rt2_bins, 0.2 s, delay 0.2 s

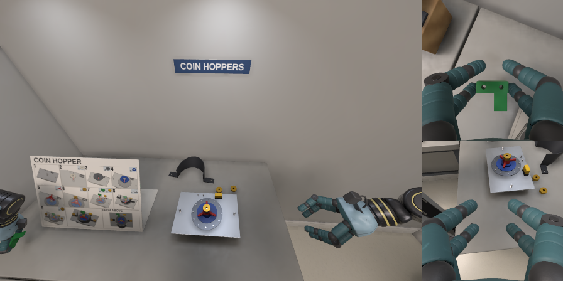R 286 -300 228, 20 76 -62, 97 -26 0, 38, tips 19 -27 131, 19 27 131, -19 27 131, -19 -27 131. L 392 683 69, -11 52 -85, 98 22 0, 20, tips 19 20 129, 19 -16 128, -19 -28 131, -19 28 131. Base. Camera 137 -8 663, 77 -8 -63, -11 -99 0

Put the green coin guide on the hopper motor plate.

0 128 128 128 128 128 128 169 128 128 128 128 128 128 128 128 128 128 128 128 121 92 134 129 129 171 210 128 128 128 128 128 128 128 128 128 128 128 128 128 128 128
